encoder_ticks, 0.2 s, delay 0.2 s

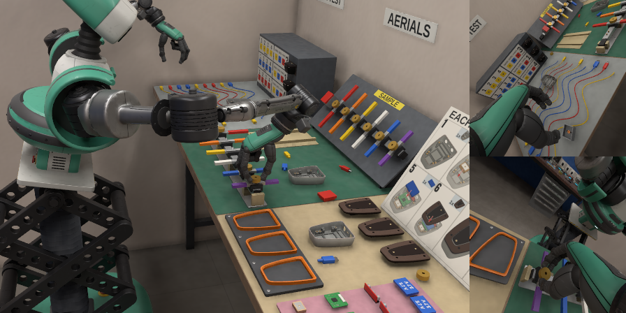R joints 121 51 -111 84 126 -112 -136, 466 -290 75, 0 0 -100, -98 18 0, 20, tips 15 30 124, 24 64 125, 7 65 126, -10 40 66, -21 39 59. L joints 119 108 -81 105 108 -81 -27, 399 500 173, 0 1 -100, -90 43 0, 50, tips 15 -14 125, 24 -79 125, 7 -80 125, -10 -40 66, -21 -39 59. Torso joints 160. Base. Camera 65 -1384 670, 27 86 -42, 96 -28 4
3425,2632,780,3005,3487,776,503,20,15,30,124,24,64,125,7,65,126,-10,40,66,-21,39,59,3398,3282,1125,3240,3280,1129,1740,50,15,-14,125,24,-79,125,7,-80,125,-10,-40,66,-21,-39,59,160,0,0,2048

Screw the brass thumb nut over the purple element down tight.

3466,2789,750,3074,3593,1018,929,1,19,61,111,22,47,120,6,45,118,-10,40,60,-21,39,55,3397,3282,1124,3240,3280,1130,1739,50,15,-14,125,24,-79,125,7,-80,125,-10,-40,66,-21,-39,60,161,0,0,2048
